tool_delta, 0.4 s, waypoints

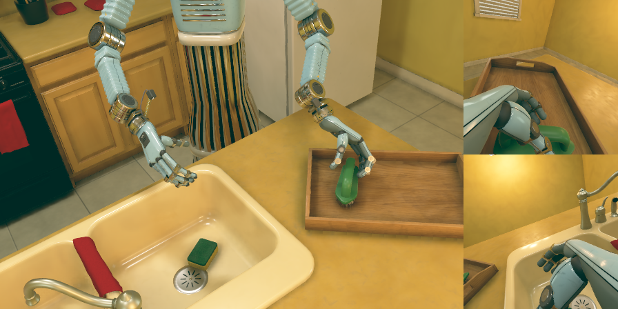R -209 886 1064, 78 59 23, 18 15 -97, 108, tips 16 23 127, 25 155 128, 7 155 128, -12 156 122, -27 154 104. L 247 943 1045, -35 62 -70, -93 -30 20, 66, tips 17 -48 128, 25 -131 128, 7 -131 128, -11 -135 123, -28 -139 106. Camera 1227, -6 63 77, 100 9 0

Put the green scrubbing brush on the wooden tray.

R500500500t500501500i500500500m500500500r500500500l500502499 L531529436500500500542t500527498i500476500m500475499r500479499l500483497
